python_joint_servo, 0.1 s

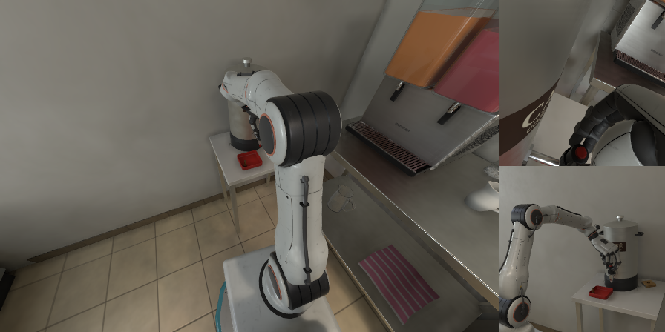R joints -2 17 91 -64 84 86, 661 -115 192, 15 1 -99, -3 -100 -1, 20, tips 22 44 176, 34 84 178, 9 86 177, -14 61 80, -31 59 72. Torso joints 406. Base. Camera 18 134 692, 64 -19 -74, -28 -96 0
arm.servo_j([-0.031, 0.304, 1.590, -1.109, 1.460, 1.494])
arm.gripper.move(0.020)
arm.move_thumb(0.022, 0.044, 0.176)
arm.move_index(0.034, 0.084, 0.178)
arm.move_middle(0.009, 0.086, 0.177)
arm.move_ring(-0.014, 0.061, 0.080)
arm.move_little(-0.031, 0.059, 0.072)
torso.move(0.406)
base.move(0.000, 0.000, 0.000)

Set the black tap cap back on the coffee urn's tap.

arm.servo_j([-0.030, 0.299, 1.598, -1.101, 1.449, 1.495])
arm.gripper.move(0.005)
arm.move_thumb(0.022, 0.055, 0.173)
arm.move_index(0.032, 0.078, 0.176)
arm.move_middle(0.009, 0.082, 0.176)
arm.move_ring(-0.014, 0.061, 0.079)
arm.move_little(-0.030, 0.059, 0.073)
